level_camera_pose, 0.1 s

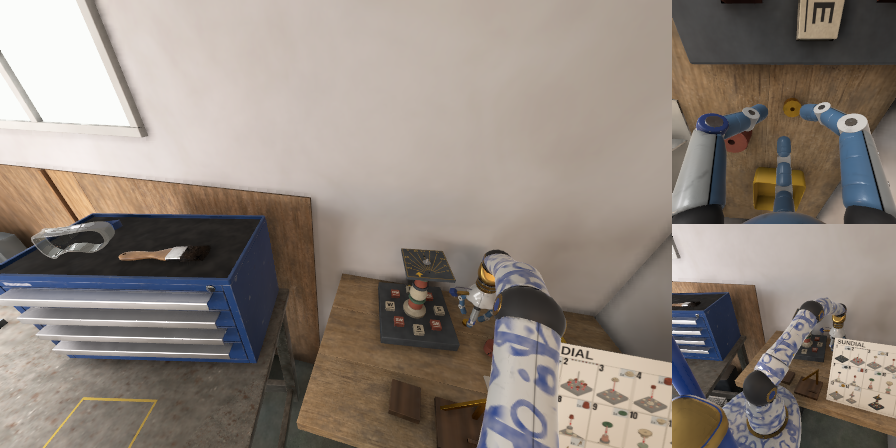R 473 716 526, 0 100 -1, 60 1 80, 43, tips 0 -30 147, 26 15 146, -26 15 146. Base. Camera 771, 0 53 85, 100 0 0
R618679382500600499560501580043t500500500i500500500m500500500 B500500500

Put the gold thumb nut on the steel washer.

R619682384500600500561501580044
